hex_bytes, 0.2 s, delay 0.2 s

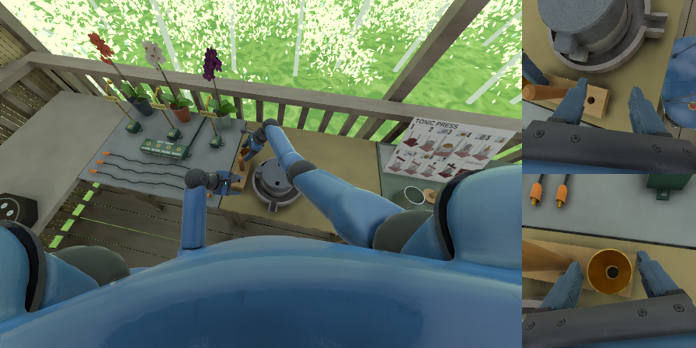R -86 779 531, -58 81 -6, -11 0 99, 76. L -101 708 307, 52 82 25, -12 36 -93, 58. Base. Camera 1615, 0 89 46, 100 0 0

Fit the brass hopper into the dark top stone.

800800800800800800312800800800800800800622800800800
